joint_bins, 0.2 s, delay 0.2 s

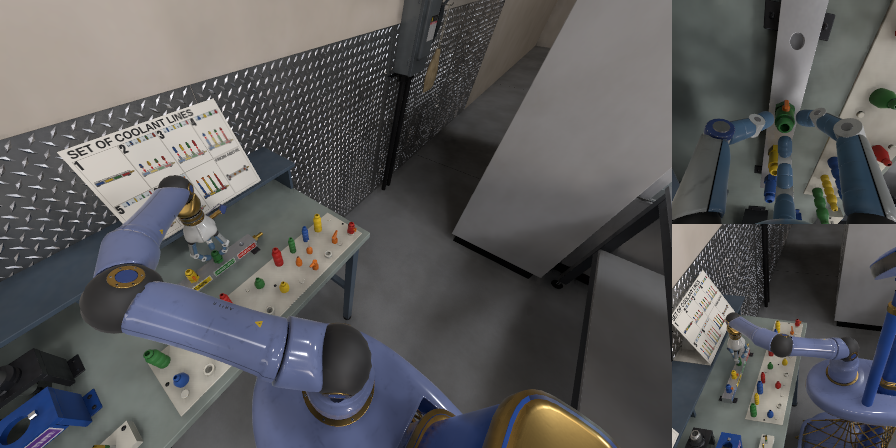R joints -37 67 -73 83 64 78 160, 596 -20 84, 0 1 -100, -94 35 1, 30, tips 0 -22 146, 22 12 146, -18 12 146. Torso joints 531. Base. Camera -10 90 729, 43 -52 -74, -77 -64 0

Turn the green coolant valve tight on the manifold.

131 119 140 128 117 120 52 60 128 128 128 128 128 128 128 128 128 128 128 128 128
